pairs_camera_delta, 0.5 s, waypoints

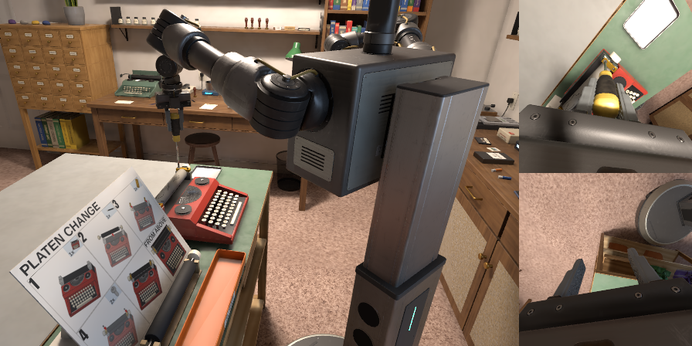R 272 -210 1426, -2 90 43, 29 42 -86, 70. L -291 -160 1225, -2 90 44, 93 -14 33, 29. Base. Camera 1472, 2 -90 -44

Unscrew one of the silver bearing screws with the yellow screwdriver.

R: position x=-1 y=+0 z=+0 | L: position x=+0 y=-5 z=-2 rotation rx=+0.7 ry=-20.7 rz=-10.1 grip=-29 | base forward=+0 left=+0 turn_left=+0.0
